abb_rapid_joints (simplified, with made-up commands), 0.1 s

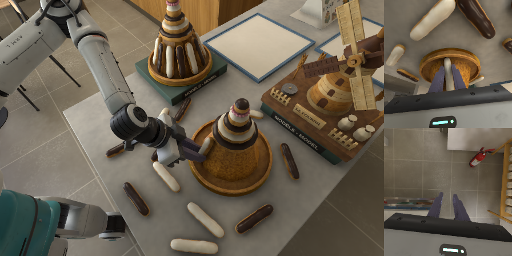R joints 140 43 -122 81 -72 101 88, 503 -365 315, 13 -22 -97, -87 -50 0, 32. L joints 110 53 -123 121 -125 62 -88, 525 248 60, 56 6 -83, -19 98 -6, 24. Torso joints 376. Base. Camera 514 -5 608, -1 54 -84, 100 -5 -5
T_ROB_R: MoveAbsJ [140.2,43.3,-122.2,80.9,-72.1,100.9,87.8], v10, fine, tool0;
T_ROB_R: g_MoveTo 31.8;
T_ROB_L: MoveAbsJ [110.0,52.7,-123.2,121.2,-125.0,62.4,-87.6], v10, fine, tool0;
T_ROB_L: g_MoveTo 24.1;
Set_torso [375.8];
Set_base [0.0,0.0,0.0];

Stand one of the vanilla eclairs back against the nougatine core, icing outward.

T_ROB_R: MoveAbsJ [140.2,43.3,-122.2,80.8,-72.1,100.9,87.7], v10, fine, tool0;
T_ROB_L: MoveAbsJ [109.9,52.5,-123.3,121.0,-125.0,62.2,-87.6], v20, fine, tool0;
T_ROB_L: g_MoveTo 39.1;
Set_base [0.1,0.0,0.0];
